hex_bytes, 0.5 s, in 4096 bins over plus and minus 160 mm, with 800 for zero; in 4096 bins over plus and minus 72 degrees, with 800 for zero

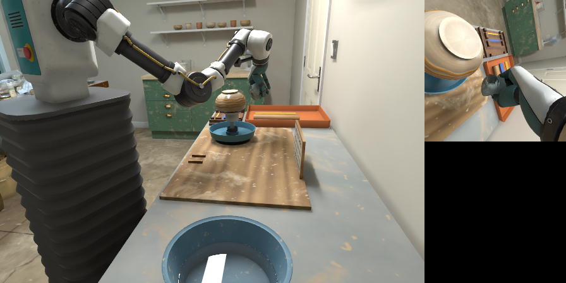R 194 225 1086, 38 93 -3, -32 16 93, 0, tips 15 47 121, 23 59 125, 4 56 125, -13 51 122, -28 54 109. Base. Camera 412, -2 36 93, 100 5 0

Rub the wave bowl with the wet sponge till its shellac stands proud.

9339098898208B7783FFF800800800800800800800800800800800800800800800800800800
